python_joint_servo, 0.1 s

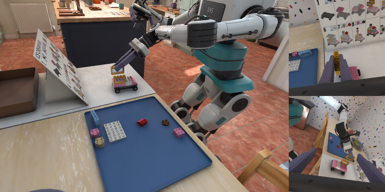R joints 29 53 -4 99 -54 90 -82, 426 -212 1033, 2 95 -31, 91 11 40, 128. L joints 87 17 -101 99 -147 86 101, 611 63 889, 78 15 -60, 19 -98 0, 14. Torso joints 300. Camera 642 804 1233, -19 -80 -57, -98 20 5
right.servo_j([0.505, 0.923, -0.063, 1.719, -0.941, 1.564, -1.435])
right.gripper.move(0.128)
left.servo_j([1.527, 0.296, -1.771, 1.726, -2.570, 1.497, 1.765])
left.gripper.move(0.014)
torso.move(0.300)

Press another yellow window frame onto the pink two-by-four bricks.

left.servo_j([1.488, 0.182, -1.772, 1.639, -2.598, 1.494, 1.778])
left.gripper.move(0.000)
